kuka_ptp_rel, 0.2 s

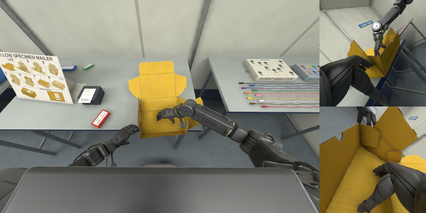R joints 31 35 -61 102 61 -52 -28, 409 -34 793, 1 4 -100, 22 98 4, 81, tips 13 -11 102, 18 89 104, 3 87 106, -11 90 102, -24 87 86. L joints -35 52 -21 124 1 2 24, 304 149 819, 41 -39 -83, -61 56 -56, 81, tips 12 11 103, 17 -87 105, 4 -90 105, -11 -90 102, -24 -88 86. Torso joints 757. Base. Head 0 57. Camera 118 2 1413, 54 0 -84, 0 -100 0

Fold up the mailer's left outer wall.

R: GRIP(71.8)
R: SET_middle({middle_x -0.1, middle_y 1.0, middle_z 0.1})
L: PTP_REL {A1 15.74, A2 6.71, A3 -14.89, A4 1.30, A5 3.95, A6 -5.07, A7 1.55}
L: GRIP(80.1)
L: SET_index({index_x 0.4, index_y -1.3, index_z -0.8})
